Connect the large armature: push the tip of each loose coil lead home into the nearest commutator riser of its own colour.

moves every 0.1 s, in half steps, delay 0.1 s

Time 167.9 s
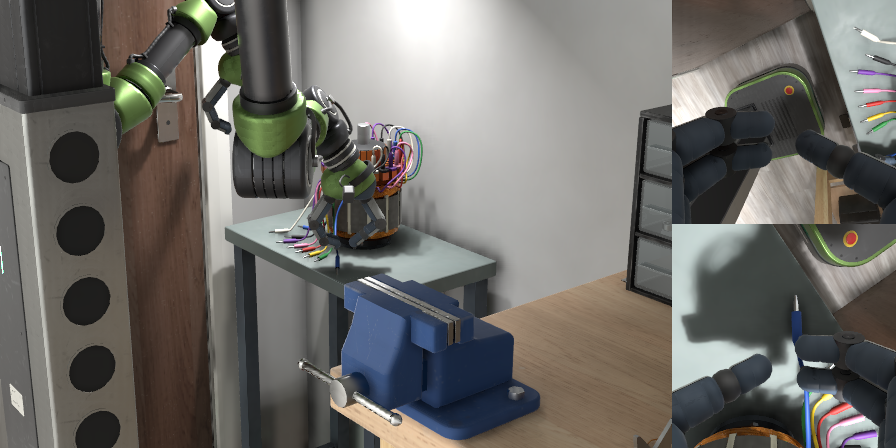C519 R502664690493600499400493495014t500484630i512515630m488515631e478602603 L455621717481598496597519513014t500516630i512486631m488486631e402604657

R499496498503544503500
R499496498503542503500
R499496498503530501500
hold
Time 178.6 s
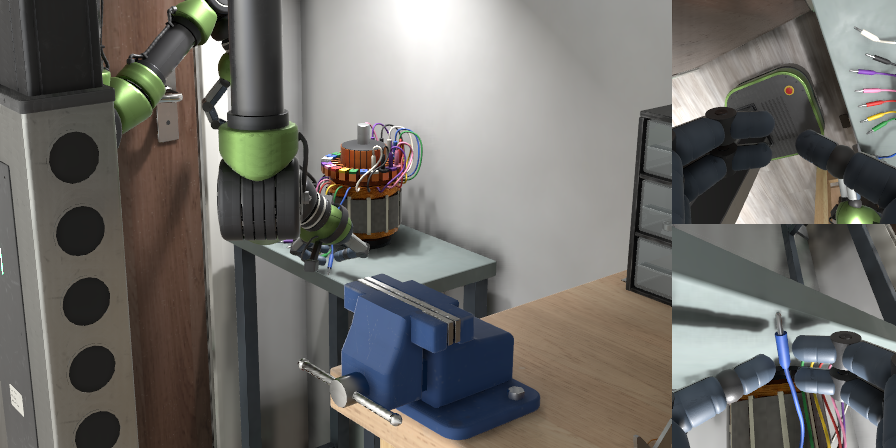C519 R496668688509573567402494520011t500486629i512514631m488514631e476605570 L455621716481598496597519513014t500516630i512486631m488486631e402604657

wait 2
R497498499t500504500i500495500m500496501
Rt500505500
Rt500505500i500494500m500495500
Rt500505500i500494500m500494500
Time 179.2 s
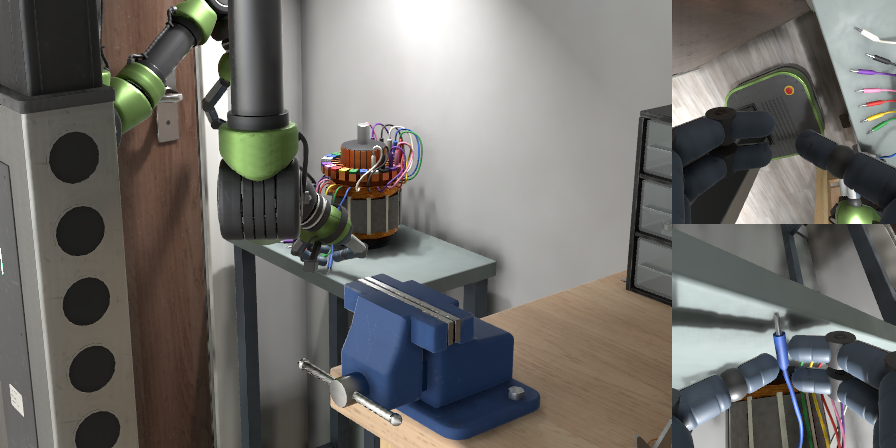C519 R496668688509573567402494520005t500489630i512510631m488511631e476605570 L455621716481598496597519513014t500516630i512486631m488486631e402604657

Rt500505500i500494500m500494500
Rt500502500i500498500m500498500
Rt500502498i500498498m500499499
Rt500504497i500496497m500497498
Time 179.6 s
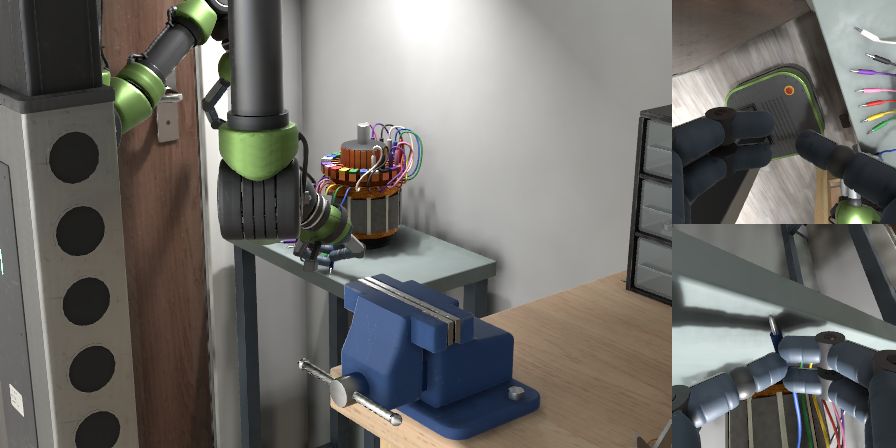C519 R496668688509573567402494520000t500493630i512506631m488506631e476605570 L455621716481598496597519513014t500516630i512486631m488486631e402604657

Rt500504498i500496498
Ri500497499
hold
hold
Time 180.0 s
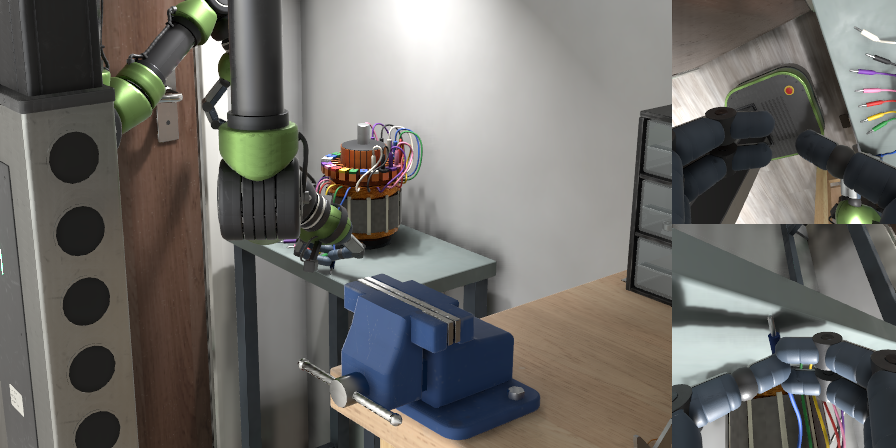C519 R496668688509573567402494520000t500495628i512504630m488505630e476605570 L455621716481598496597519513014t500516630i512486631m488486631e402604657

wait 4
Rt500501500m500499500
Ri500499500
Rt500502499i500498499m500498499
hold
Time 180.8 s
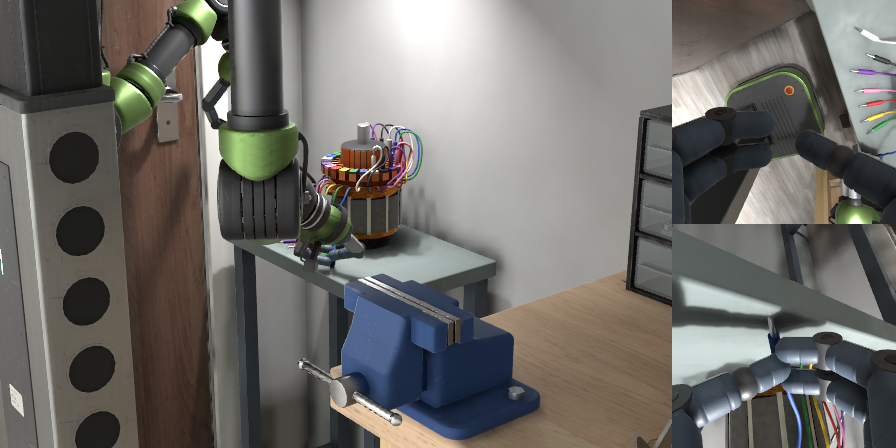C519 R496668688509573567402494520000t500495629i512504630m488505630e476605570 L455621716481598496597519513014t500516630i512486631m488486631e402604657

Ri500498499
Rm500499499
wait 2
R499498498t500501500m500499500
R499496496t500499500i500501500m500501500
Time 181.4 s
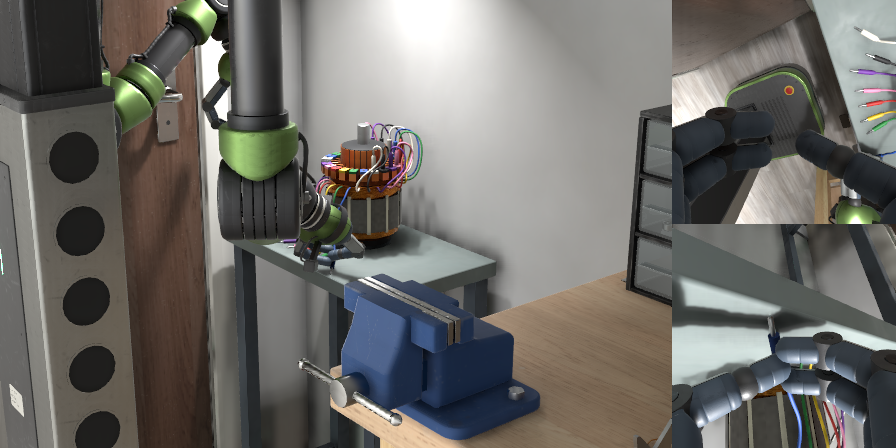C519 R496668688509573567402494520000t500495629i512504630m488505630e476605570 L455621716481598496597519513014t500516630i512486631m488486631e402604657

R498494494t500494500i500506500m500506500
R497492492t500489500i500511500m500510500
Rt500489500i500510500m500510500
Rt500493501
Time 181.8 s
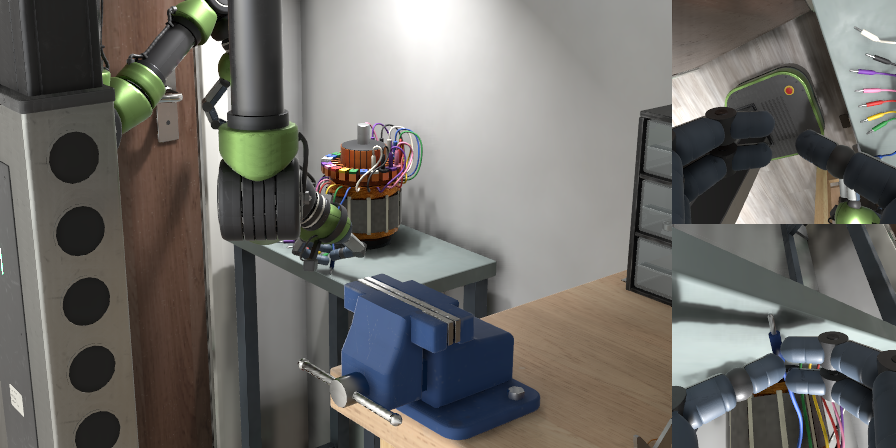C519 R496667688509573567402494520000t500492629i512507630m488508630e476605569 L455621716481598496597519513014t500516630i512486631m488486631e402604657

hold
hold
Ri500501500
hold
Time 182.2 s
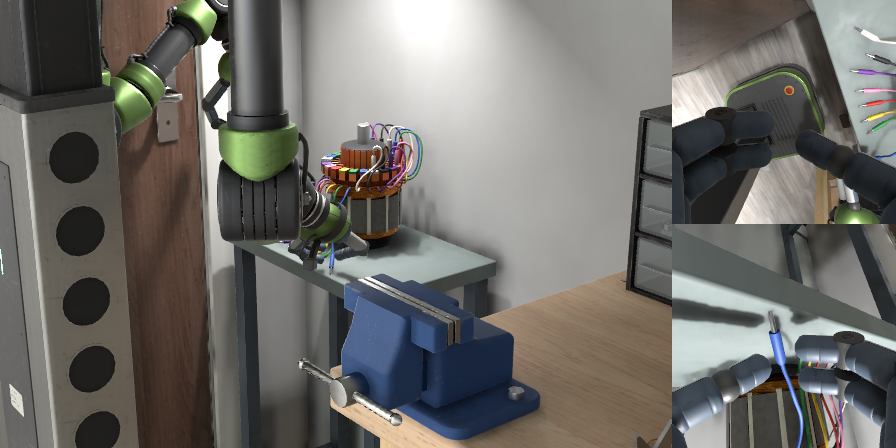C519 R496667687509573567402494520015t500483630i512515630m488516630e476605569 L455621716481598496597519513014t500516630i512486631m488486631e402604657

hold
R503504503501494504500
R506510506504490505500
R507512508504490505500
R505510507503494501500
hold
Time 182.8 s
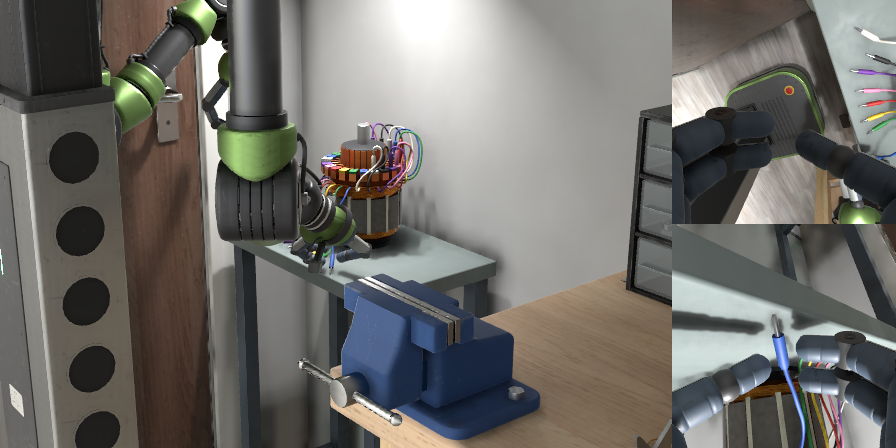C519 R497668688505573569402491516016t500483630i512516630m488516630e476605569 L455621716481598496597519513014t500516630i512486631m488486631e402604657

hold
hold
Rt500505500i500496500m500496500
Ri500495500
Rt500505499i500495500m500495500
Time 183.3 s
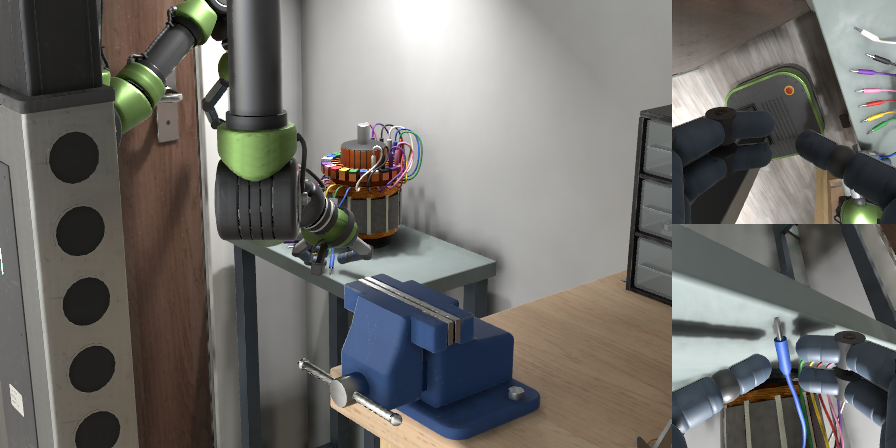C519 R497669689504572569401491515016t500483630i512516630m488516630e476605570 L455621716481598496597519513014t500516630i512486631m488486631e402604657

Rt500505500i500495500m500495500
Rt500505500i500495500m500495500
Rt500505500i500495500m500495500
Rt500499500i500500499m500495500
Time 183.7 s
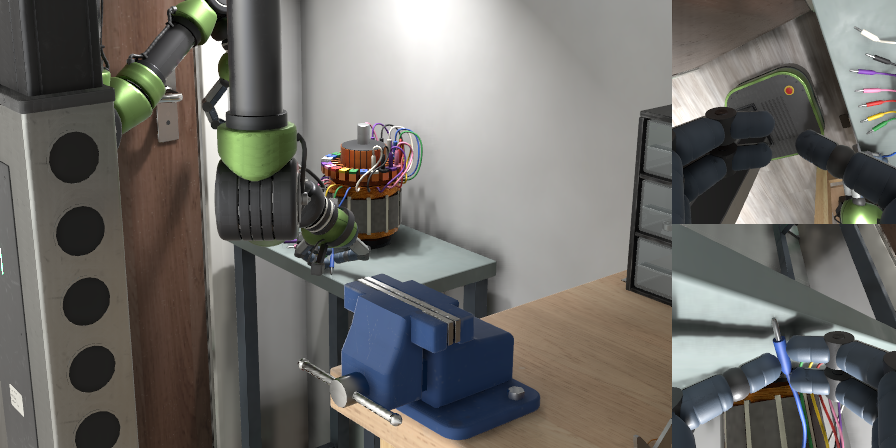C519 R497669689504572569401491515003t500490630i512510631m488510631e476605570 L455621716481598496597519513014t500516630i512486631m488486631e402604657

Rt500499499i500501499m500494499
Rm500494499
Rm500494499
Rt500503498i500498499m500499498
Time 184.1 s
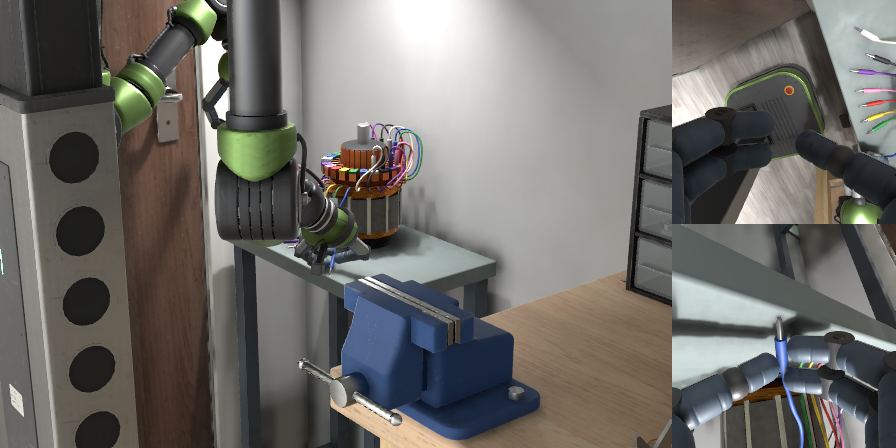C519 R497669689504572569401491515003t500488630i512511631m488506631e476605570 L455621716481598496597519513014t500516630i512486631m488486631e402604657

Rt500505497i500496498m500498497
hold
hold
R503498503491498503500i500497499
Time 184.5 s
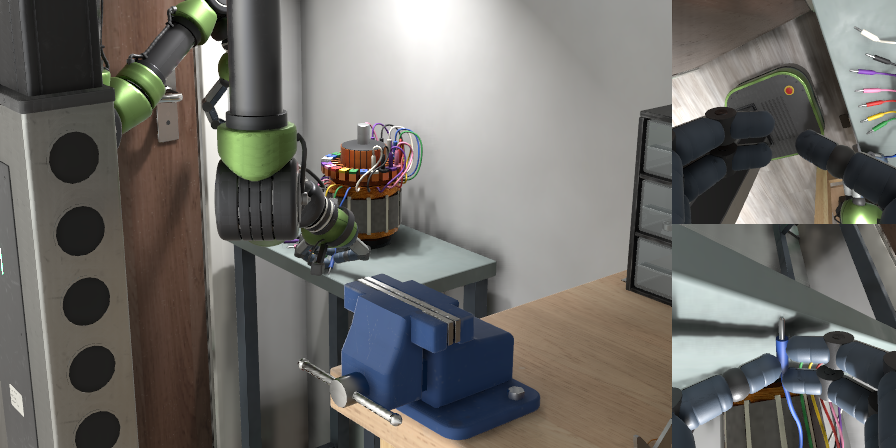C519 R497669689504572569401491515001t500490629i512510630m488506631e476605570 L455621716481598496597519513014t500516630i512486631m488486631e402604657

R506496506481498507500
R508496510473496507500
R508498510471496508500
R510500511469496509500
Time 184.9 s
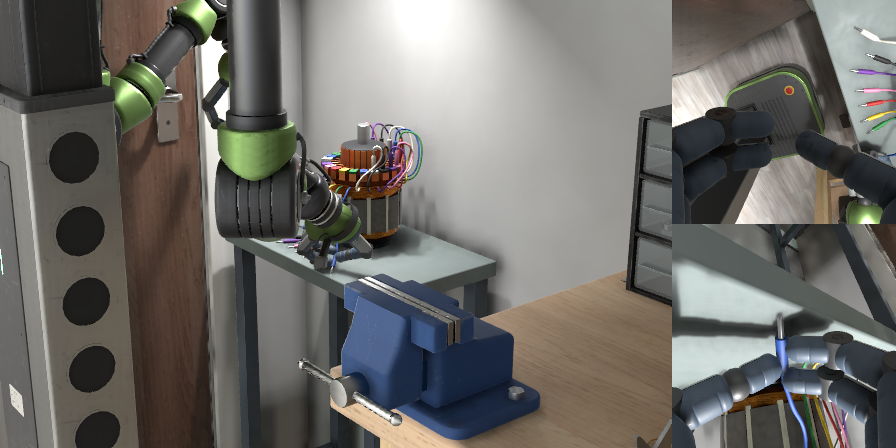C519 R498669689502577564402490515001t500490629i512510631m488506631e476605573 L455621716481598496597519513014t500516630i512486631m488486631e402604657

R510502511469496509500
R510502509469496509500
R510502509471496508500
R510502509471498508500
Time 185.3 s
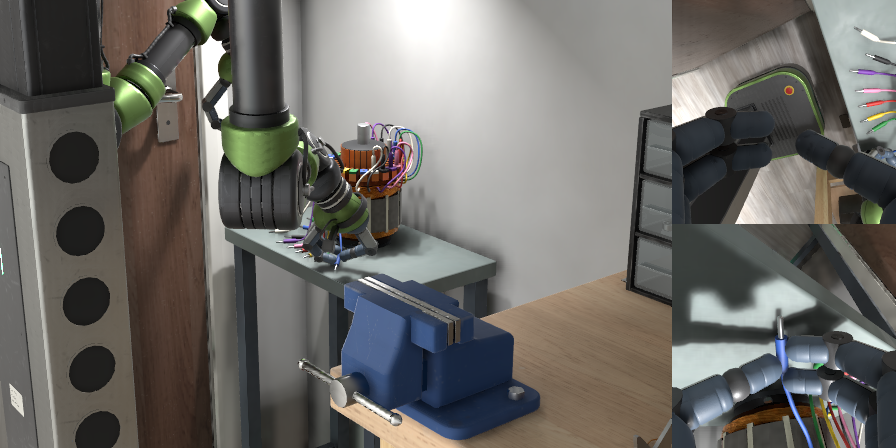C519 R500670691495588547402487514001t500490629i512509631m488506631e476605582 L455621716481598496597519513014t500516630i512486631m488486631e402604657

R510504509471498508500
R510506509469498509500
R510506509469496509500
R510506509469496509500
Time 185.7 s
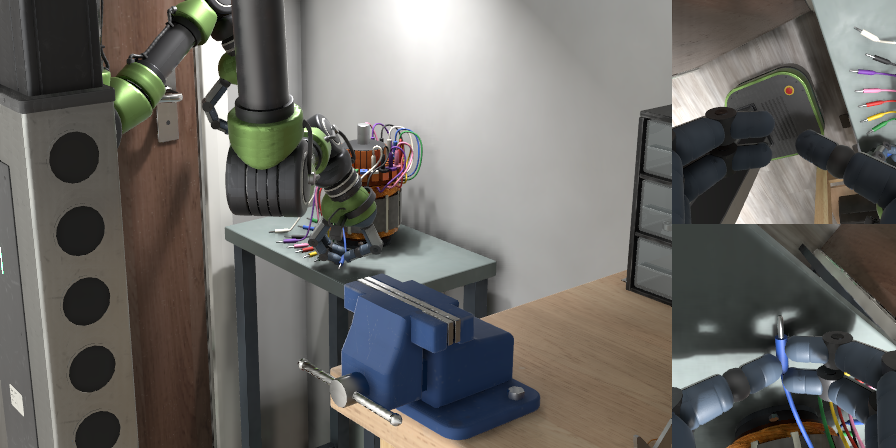C519 R501670693490594534402485515001t500490629i512509631m488506631e478604593 L455621716481598496597519513014t500516630i512486631m488486631e402604657

R512506509471496508500
R510508509471496508500
R509506507473498507500
R506502504480498505500
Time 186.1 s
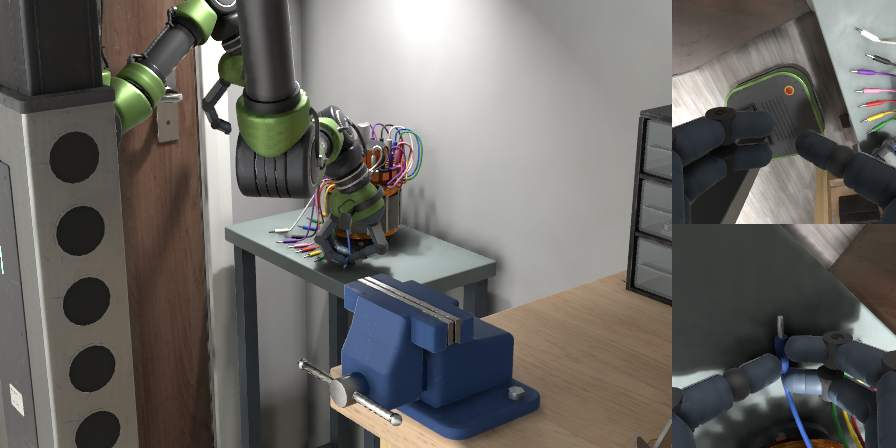C519 R503672694484598514403482516000t500490629i512509631m488506631e480602605 L455621716481598496597519513014t500516630i512486631m488486631e402604657

R504500501
hold
hold
hold
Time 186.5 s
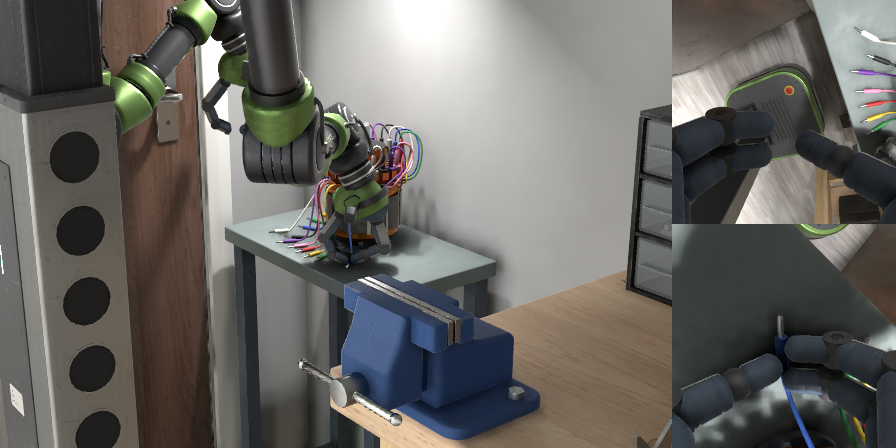C519 R504673695481598505403481517000t500490629i512509631m488506630e482600611 L455621717481598496597519513014t500516630i512486631m488486631e402604657

hold
hold
Rt500508496i500494497m500494497
R499498498t500509495m500493496
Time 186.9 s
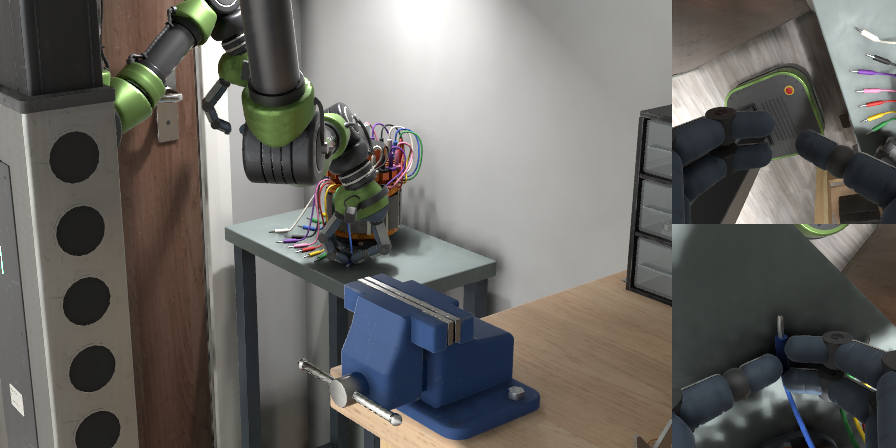C519 R504673695481598505403481517000t500490629i512509630m488506630e482600611 L455621716481598496597519513014t500516630i512486631m488486631e402604657

Ri500493496
hold
R499496498t500507496m500492495
R499492498i500493496
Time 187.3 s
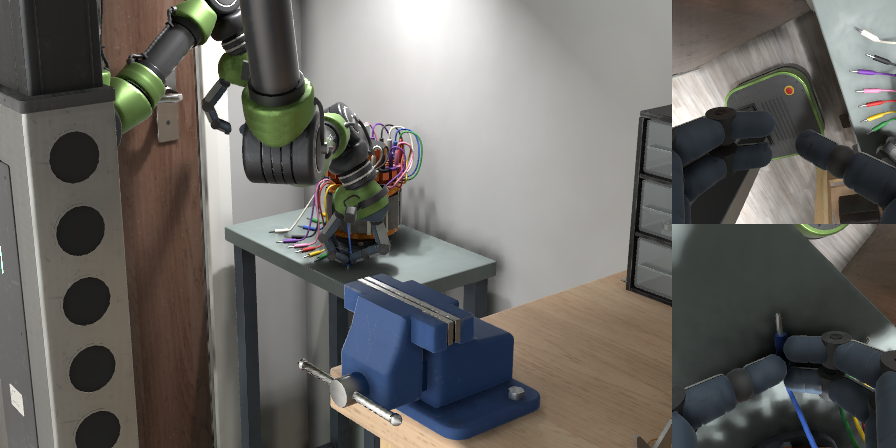C519 R504673695481598505403481517000t500493627i512509631m488506631e482600611 L455621716481598496597519513014t500516630i512486631m488486631e402604657

R499484498t500508495m500491494
R499476498
R499480498t500509495i500491495
hold
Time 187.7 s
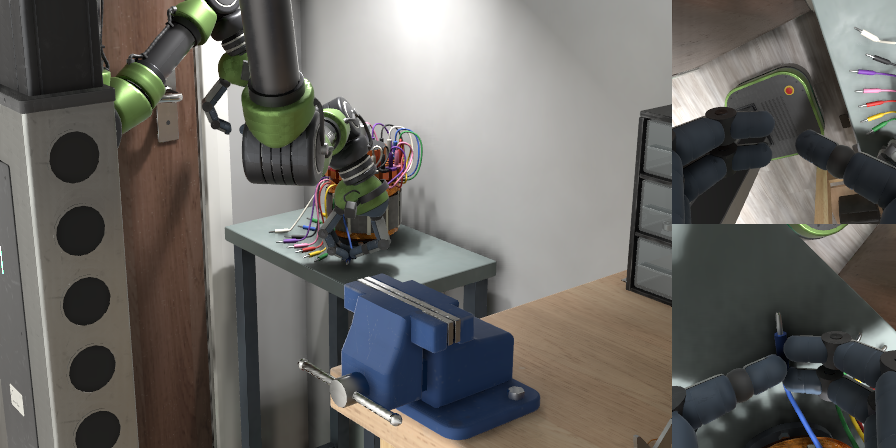C519 R504671695482598505403481517000t500493627i512509631m488506631e482600611 L455621716481598496597519513014t500516630i512486631m488486631e402604657

Rt500510494m500490494
R499498498t500510493i500490494m500489493
hold
Rt500511492i500489493
hold
R499498498t500512492i500488493m500488492
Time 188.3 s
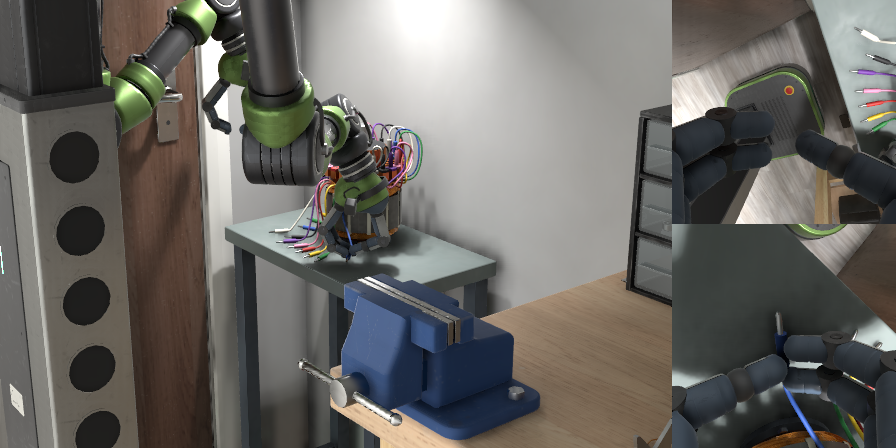C519 R504669695481598505403481517000t500493627i512509631m488506631e482600611 L455621716481598496597519513014t500516630i512486631m488486631e402604657

hold
Rt500513491i500488492m500487491
R499498498
Rt500514490i500487492
hold
Rt500515489i500486491m500486490
R499478492511496500500
R496442482531490498500
R485404476549484495500t500516488i500485490m500485489
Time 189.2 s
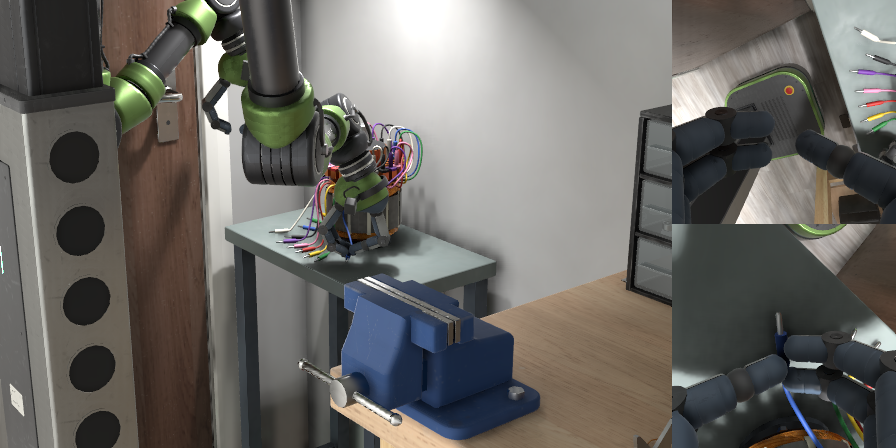C519 R504668695481598506403481516000t500493627i512509631m488505631e481600610 L455621717481598496597519513014t500516630i512486631m488486631e402604657

R465380479559482492500
R446376492560486489500
R433386509560498489500
R437408525557514493500
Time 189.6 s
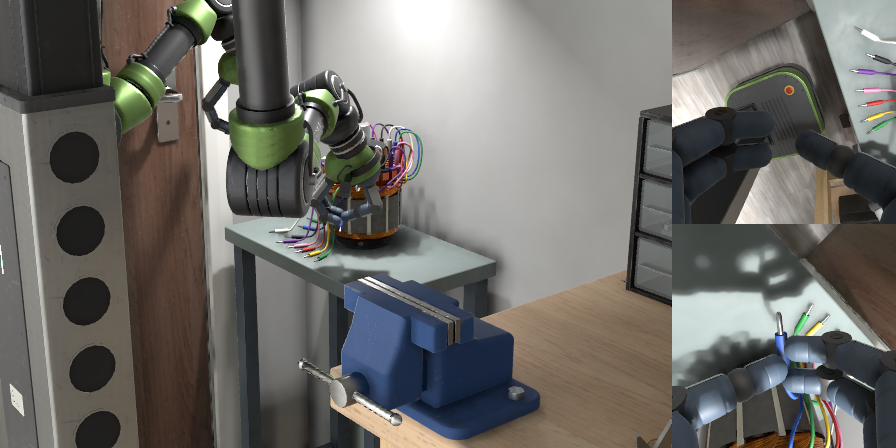C519 R499651692484593534402482501000t500493627i512509631m488505631e477605589 L455621716481598496597519513014t500516630i512486631m488486631e402604657

R446430534554530498500
R460450536551540499500
R472462533547546500500
R482468532544546499500
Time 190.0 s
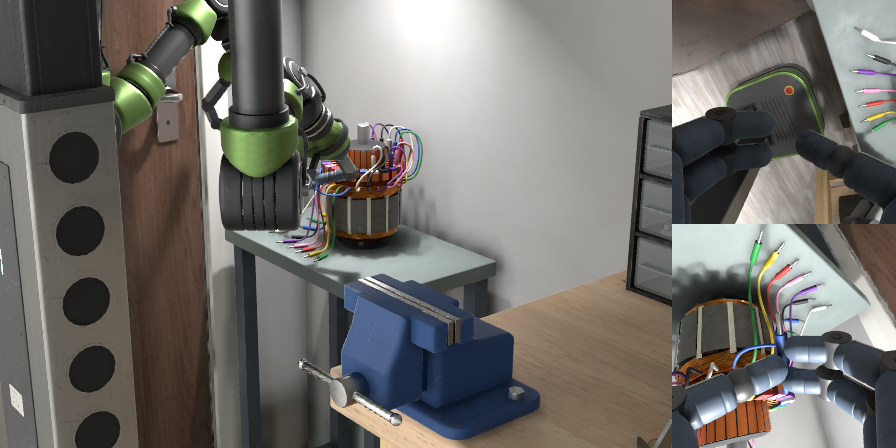C519 R491638697492580560401485507000t500493627i512509631m488505631e476605580 L455621716481598496597519513014t500516630i512486631m488486631e402604657

R489472529544548499500
R497476527543548495500
R504480524542550494500
R512482521541548490500
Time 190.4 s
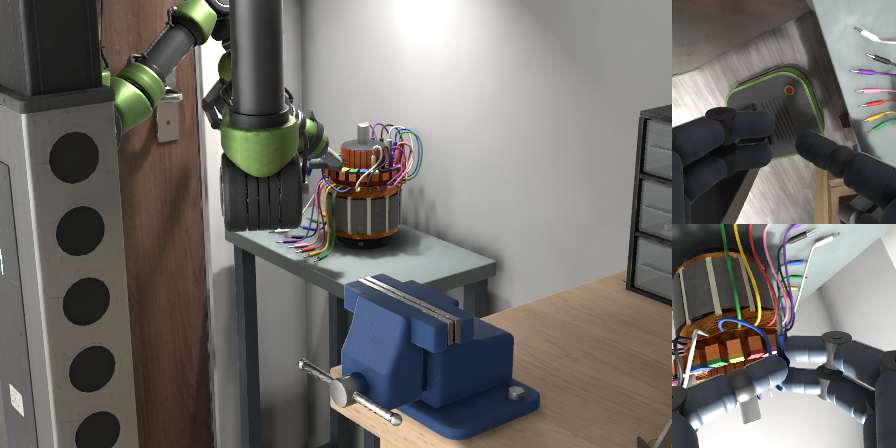C519 R488631704516558580407481533000t500493627i512509631m488505631e476605581 L455621716481598496597519513014t500516630i512486631m488486631e402604657

R517482517541548485500
R524484513540546482500
R529484509538546476500
R536486504536544470500
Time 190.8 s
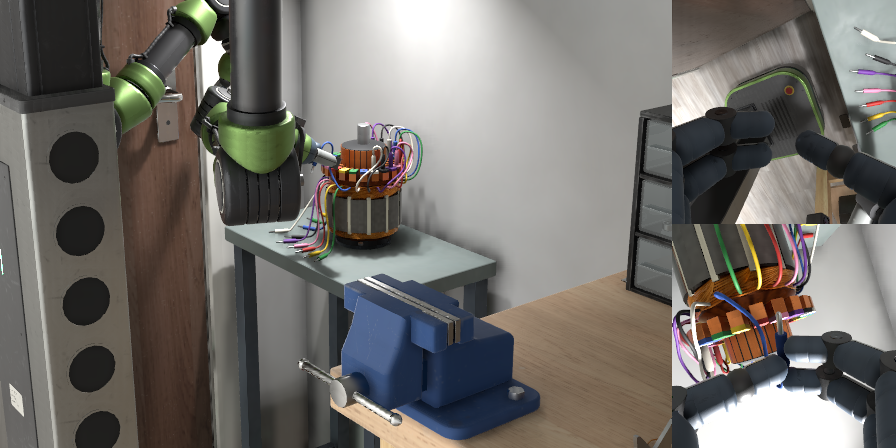C519 R492628708543536583418477553000t500493627i512509631m488505631e474605587 L455621716481598496597519513014t500516630i512486631m488486631e402604657

R542488500532542465500
R548490498525536462500
R552492498516528460500
R555498500502516463500
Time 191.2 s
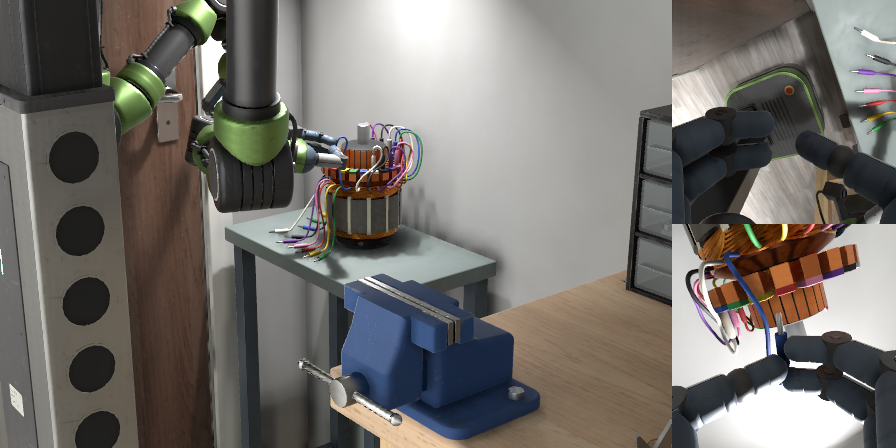C519 R498626708565513575428479567000t500493627i512509631m488505631e471604597 L455621716481598496597519513014t500516630i512486631m488486631e402604657

R558506503487502469500
R547508502479496478500
R528506501
R510502499
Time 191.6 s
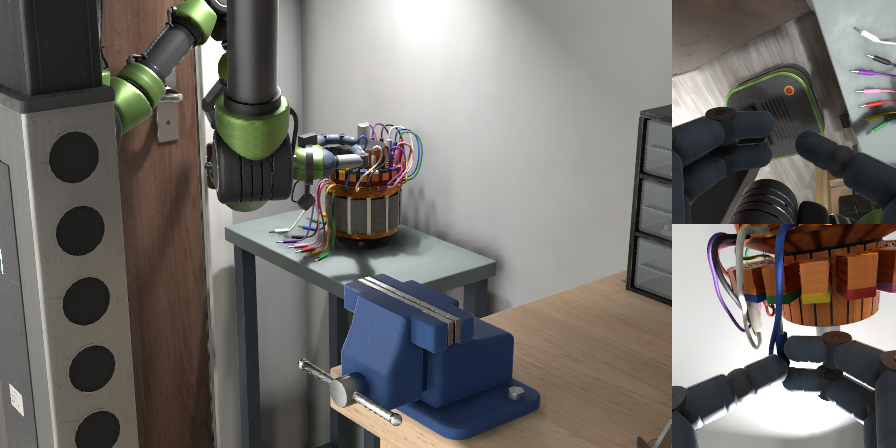C519 R509626709572498569431497572000t500493627i512509631m488505631e472603601 L455621717481598496597519513014t500516630i512486631m488486631e402604657

hold
hold
hold
R502502499
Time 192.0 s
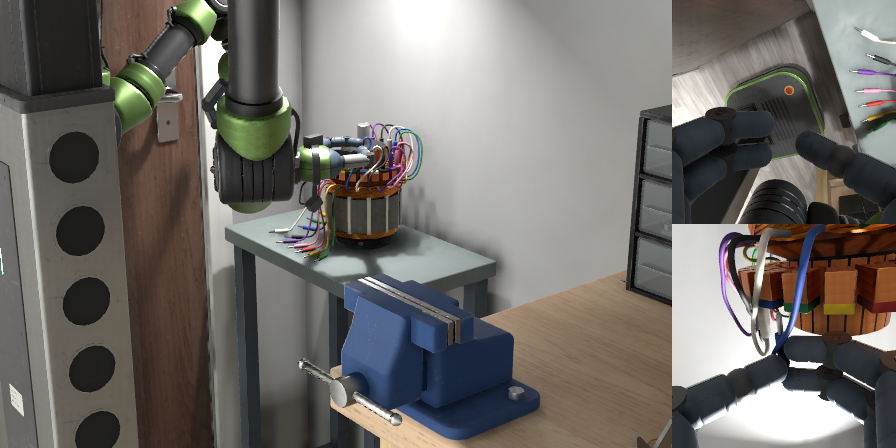C519 R511626709571499570430501571000t500493627i512509631m488505631e472603601 L455621716481598496597519513014t500516630i512486631m488486631e402604657

R502506499501498502500
R502508499
R499510498
R499512496
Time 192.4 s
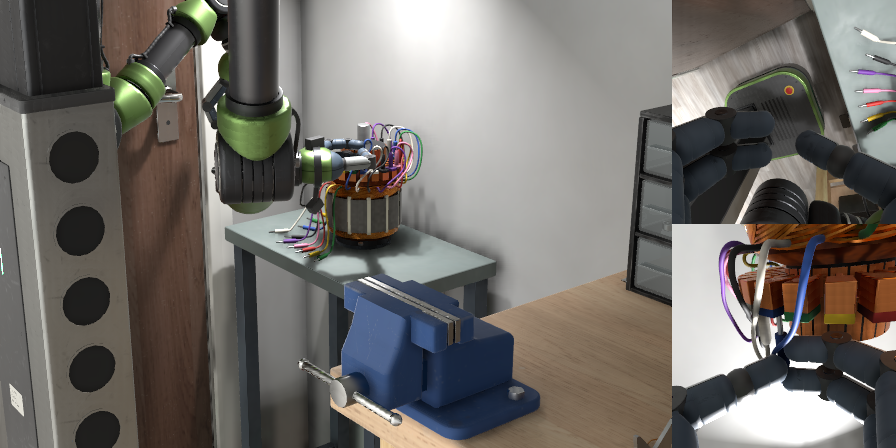C519 R511628709571500571429500571000t500493627i512509631m488505631e472603601 L455621716481598496597519513014t500516630i512486631m488486631e402604657

hold
hold
hold
hold
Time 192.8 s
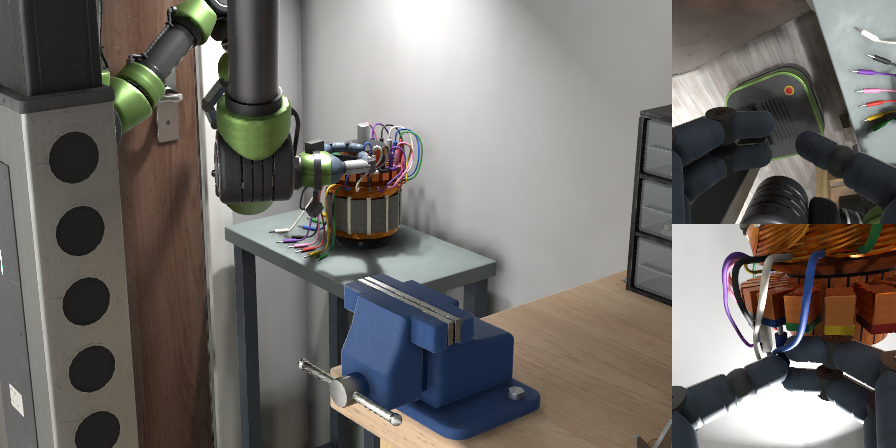C519 R511629709571500571429500571000t500493627i512509631m488505631e472603601 L455621716481598496597519513014t500516630i512486631m488486631e402604657

R499506498t500518485i500483488m500483487
R499514496t500520483i500481487m500481486
R499520496t500520482i500481486
R499524496
R499522496t500521482
